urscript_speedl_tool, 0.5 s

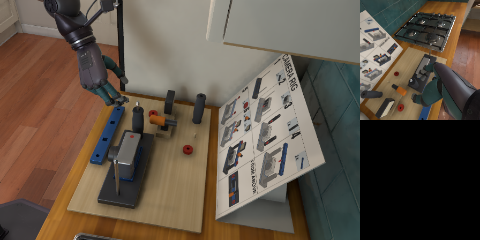R -99 455 591, 58 77 27, 4 30 -95, 46, tips 15 16 124, 24 77 125, 7 78 126, -10 40 66, -21 39 60. Camera 643, 7 68 73, 99 -10 0

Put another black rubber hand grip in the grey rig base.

speedl(in_tool([0.141, -0.015, 0.040, 0.27, 0.05, -0.63]), a=5)
rq_move(133)
set_thumb([0.000, 0.000, 0.000])
set_index([0.000, 0.000, 0.000])
set_middle([0.000, 0.000, 0.000])
set_ring([0.000, 0.000, 0.000])
set_little([0.000, 0.000, 0.000])
